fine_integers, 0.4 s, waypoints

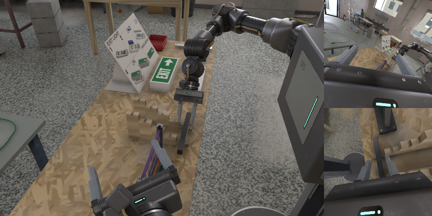R 450 -157 893, 5 64 -77, 100 -8 0, 41. L 531 329 1205, 50 -86 -7, -84 -50 18, 110. Base. Camera 417 625 1570, 12 -77 -62, -99 -15 -1
44964,-15724,89261,-18972,-17554,-6900,4122,53091,32946,120492,16857,-7735,14116,11000,0,0,0

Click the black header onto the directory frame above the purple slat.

45041,-15667,83522,-18975,-17554,-6888,4122,53097,32955,120497,16860,-7737,14112,11000,-21,0,-1
